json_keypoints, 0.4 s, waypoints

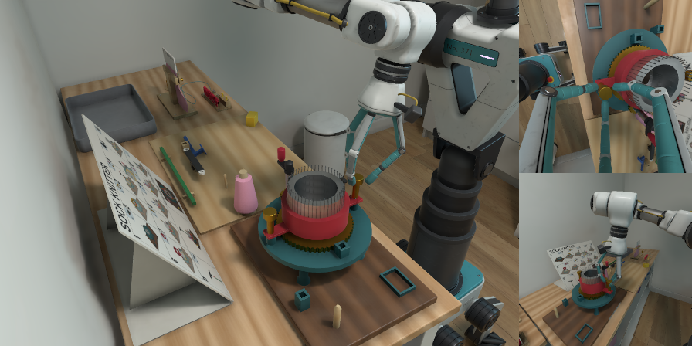R 374 -2 166, 22 -2 -98, 74 -65 18, 31, tips 0 -22 199, 19 11 199, -19 11 200. Base. Camera 863 452 648, -41 -70 -58, -85 53 -5
{"arm": {"points": [348.0, 0.5, 282.6, 355.2, 14.6, 160.9, 393.0, -18.8, 170.1], "thumb": [0.0, -22.1, 199.4], "index": [18.8, 11.1, 198.9], "middle": [-19.5, 10.7, 200.1]}, "base": [0.0, 0.0, 0.000]}

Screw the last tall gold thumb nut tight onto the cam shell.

{"arm": {"points": [347.7, 0.1, 282.9, 350.2, -8.5, 160.5, 399.0, 3.5, 171.5], "thumb": [0.0, -21.0, 199.3], "index": [18.5, 11.1, 198.9], "middle": [-19.5, 10.8, 200.0]}, "base": [-0.1, -0.6, 0.000]}
